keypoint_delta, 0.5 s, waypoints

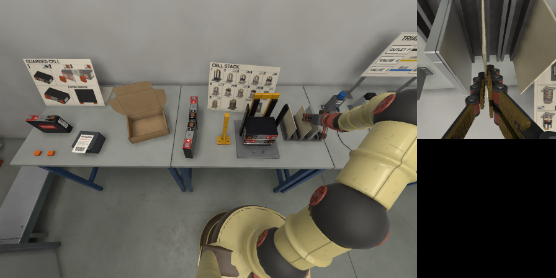R 568 772 594, -1 74 67, -100 -1 0, 2. Base. Camera 900, 0 86 50, 100 0 0

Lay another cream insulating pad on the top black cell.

R491366471505448542518436551 B500500500
